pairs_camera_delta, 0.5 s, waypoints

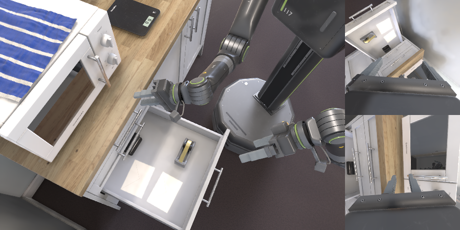R -105 -53 832, -90 8 44, -41 -51 -76, 34. L 223 98 699, -71 35 61, -57 23 -79, 110. Camera 1276, 1 -42 -91

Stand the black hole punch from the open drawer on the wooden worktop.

R: position x=-1 y=+50 z=+108 | L: position x=-1 y=+50 z=+108
